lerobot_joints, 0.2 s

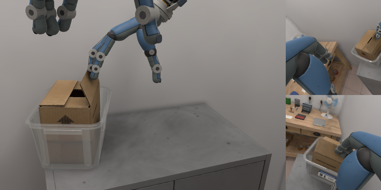R joints 126 -1 -25 83 -98 53 88, 798 -314 267, -6 23 -97, 89 46 5, 154, tips 26 -23 193, 37 173 195, 7 174 196, -22 174 191. L joints 144 20 55 105 100 59 -102, 655 43 490, 0 0 -100, -100 0 0, 154, tips 26 17 196, 37 -167 198, 7 -168 200, -22 -169 194. Torso joints 443. Camera 375 489 581, 38 -84 -39, -91 -42 3
{"right_j1.pos": 126.0, "right_j2.pos": -1.3, "right_j3.pos": -25.2, "right_j4.pos": 82.7, "right_j5.pos": -97.6, "right_j6.pos": 53.4, "right_j7.pos": 87.5, "right_grip.pos": 100, "right_thumb_x.pos": 26.4, "right_thumb_y.pos": -23.4, "right_thumb_z.pos": 192.8, "right_index_x.pos": 36.9, "right_index_y.pos": 173.1, "right_index_z.pos": 195.3, "right_middle_x.pos": 7.0, "right_middle_y.pos": 173.8, "right_middle_z.pos": 196.3, "right_ring_x.pos": -22.1, "right_ring_y.pos": 174.3, "right_ring_z.pos": 190.6, "left_j1.pos": 144.5, "left_j2.pos": 19.6, "left_j3.pos": 55.1, "left_j4.pos": 105.5, "left_j5.pos": 99.6, "left_j6.pos": 58.5, "left_j7.pos": -101.8, "left_grip.pos": 100, "left_thumb_x.pos": 26.4, "left_thumb_y.pos": 17.3, "left_thumb_z.pos": 196.4, "left_index_x.pos": 37.1, "left_index_y.pos": -167.0, "left_index_z.pos": 198.5, "left_middle_x.pos": 7.1, "left_middle_y.pos": -167.7, "left_middle_z.pos": 199.6, "left_ring_x.pos": -22.1, "left_ring_y.pos": -168.6, "left_ring_z.pos": 193.7, "t1.pos": 442.6}

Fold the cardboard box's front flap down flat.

{"right_j1.pos": 122.8, "right_j2.pos": -2.2, "right_j3.pos": -24.7, "right_j4.pos": 77.3, "right_j5.pos": -97.1, "right_j6.pos": 52.4, "right_j7.pos": 90.7, "right_grip.pos": 100, "right_thumb_x.pos": 26.4, "right_thumb_y.pos": -23.6, "right_thumb_z.pos": 192.8, "right_index_x.pos": 36.9, "right_index_y.pos": 173.4, "right_index_z.pos": 195.3, "right_middle_x.pos": 7.0, "right_middle_y.pos": 174.1, "right_middle_z.pos": 196.3, "right_ring_x.pos": -22.1, "right_ring_y.pos": 174.3, "right_ring_z.pos": 190.6, "left_j1.pos": 144.5, "left_j2.pos": 19.6, "left_j3.pos": 55.2, "left_j4.pos": 105.4, "left_j5.pos": 99.6, "left_j6.pos": 58.6, "left_j7.pos": -101.9, "left_grip.pos": 100, "left_thumb_x.pos": 26.4, "left_thumb_y.pos": 17.3, "left_thumb_z.pos": 196.4, "left_index_x.pos": 37.1, "left_index_y.pos": -167.1, "left_index_z.pos": 198.5, "left_middle_x.pos": 7.1, "left_middle_y.pos": -167.7, "left_middle_z.pos": 199.6, "left_ring_x.pos": -22.1, "left_ring_y.pos": -168.6, "left_ring_z.pos": 193.7, "t1.pos": 442.6}
